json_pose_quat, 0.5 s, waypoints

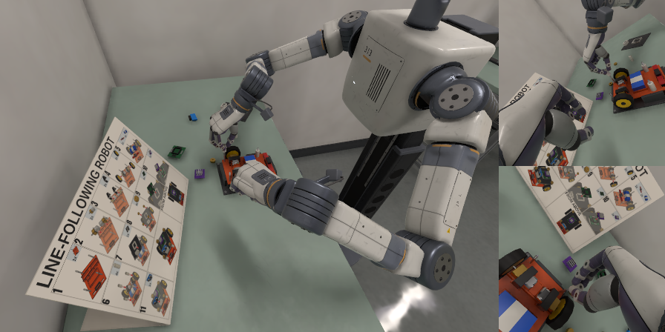R 554 -37 116, 1 -10 -100, 98 21 -1, 5, tips 15 35 124, 24 53 125, 7 57 125, -10 42 56, -22 42 51. L 537 210 188, 13 -31 -94, -36 87 -34, 11, tips 15 -29 124, 15 -66 126, 6 -43 74, -10 -40 65, -21 -39 59. Base. Camera 646 549 657, -20 -65 -73, -97 25 4
{"right": {"position": [0.554, -0.037, 0.116], "rotation": [0.033, 0.627, 0.777, -0.035], "gripper": 0.005, "thumb": [0.015, 0.035, 0.124], "index": [0.024, 0.053, 0.125], "middle": [0.007, 0.057, 0.125], "ring": [-0.010, 0.042, 0.056], "little": [-0.022, 0.042, 0.051]}, "left": {"position": [0.537, 0.210, 0.188], "rotation": [0.036, -0.190, 0.966, -0.169], "gripper": 0.011, "thumb": [0.015, -0.029, 0.124], "index": [0.015, -0.066, 0.126], "middle": [0.006, -0.043, 0.074], "ring": [-0.010, -0.040, 0.065], "little": [-0.021, -0.039, 0.059]}, "base": [0.000, 0.000, 0.000]}

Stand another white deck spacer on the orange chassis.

{"right": {"position": [0.554, -0.035, 0.110], "rotation": [0.036, 0.627, 0.777, -0.036], "gripper": 0.000, "thumb": [0.016, 0.045, 0.121], "index": [0.023, 0.051, 0.123], "middle": [0.006, 0.050, 0.123], "ring": [-0.011, 0.042, 0.057], "little": [-0.021, 0.042, 0.051]}, "left": {"position": [0.536, 0.210, 0.188], "rotation": [0.033, -0.193, 0.966, -0.167], "middle": [0.006, -0.043, 0.075], "ring": [-0.010, -0.040, 0.066], "little": [-0.021, -0.040, 0.059]}}
